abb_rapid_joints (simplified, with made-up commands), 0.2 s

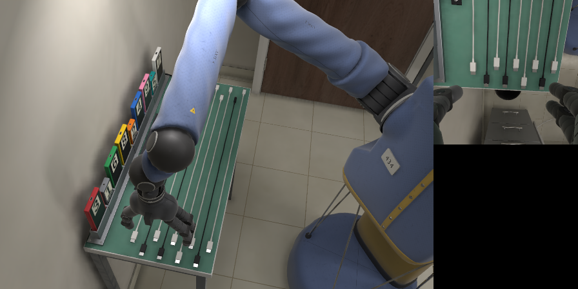R joints 128 25 -124 95 -71 33 12, 803 -140 928, -1 0 -100, -81 59 1, 131, tips 0 -78 177, 15 76 178, -15 76 178. Torso joints 459. Base. Camera 896 324 1889, -28 -54 -79, -91 41 4
MoveAbsJ [128.3,24.6,-124.0,95.4,-71.0,33.1,11.7], v10, fine, tool0;
g_MoveTo 131.2;
Set_thumb [0.0,-77.8,176.6];
Set_index [15.2,75.9,178.2];
Set_middle [-15.2,75.9,178.2];
Set_torso [458.7];
Set_base [0.0,0.0,0.0];

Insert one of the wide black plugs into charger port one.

MoveAbsJ [126.4,24.8,-125.2,93.4,-70.1,31.8,9.7], v200, fine, tool0;
g_MoveTo 115.5;
Set_thumb [0.0,-71.9,176.7];
Set_index [15.2,64.2,178.2];
Set_middle [-15.2,64.3,178.2];
